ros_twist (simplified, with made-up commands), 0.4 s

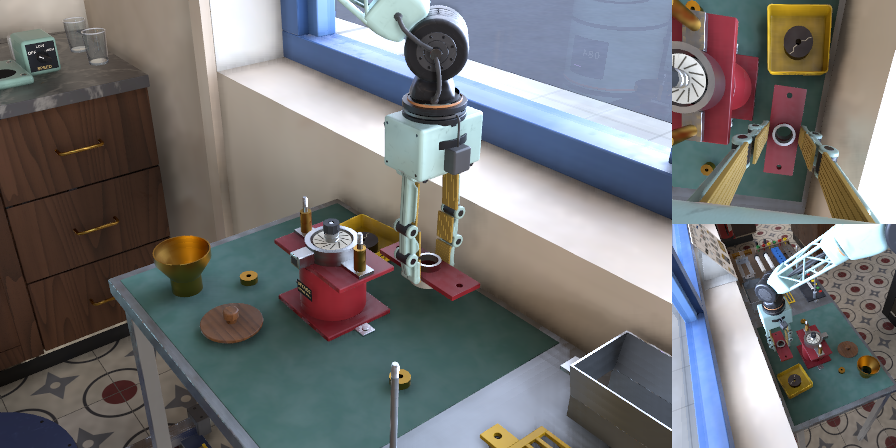R 723 -652 72, 0 -1 -100, 100 1 0, 57. Base. Camera 67 -1357 677, 49 72 -49, 82 -57 -2

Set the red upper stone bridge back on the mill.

twist: {linear: {x: -0.110, y: 0.057, z: 0.231}, angular: {x: 0.01, y: 0.01, z: 0.00}}
gripper: {position: 0.048}
cmd_vel: {linear: {x: 0.000, y: 0.000}, angular: {z: 0.000}}
